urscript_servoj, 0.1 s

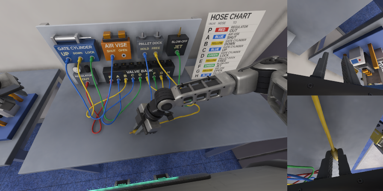R joints 72 35 -107 118 72 -45 -18, 289 -2 47, -11 48 -87, -98 -22 0, 13. L joints 83 86 -91 117 58 -72 72, 430 450 180, 41 29 -87, -57 82 0, 30. Torso joints 467. Base. Head -7 52. Camera 115 -9 513, 61 -8 -79, -12 -99 0
servoj([1.2600, 0.6061, -1.8719, 2.0620, 1.2598, -0.7930, -0.3115]) # right
rq_move(225) # right
servoj([1.4447, 1.5088, -1.5801, 2.0345, 1.0049, -1.2576, 1.2491]) # left
rq_move(184) # left
set_torso([0.467])
set_base([0.000, 0.000, 0.0000])
set_head([-0.1221, 0.9067])

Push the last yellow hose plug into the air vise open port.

servoj([1.3127, 0.6194, -1.8288, 2.1690, 1.1923, -0.8494, -0.0671]) # right
rq_move(255) # right
servoj([1.4439, 1.5086, -1.5808, 2.0346, 1.0038, -1.2566, 1.2501]) # left
set_base([0.000, 0.000, 0.0003])
set_head([-0.1228, 0.9039])
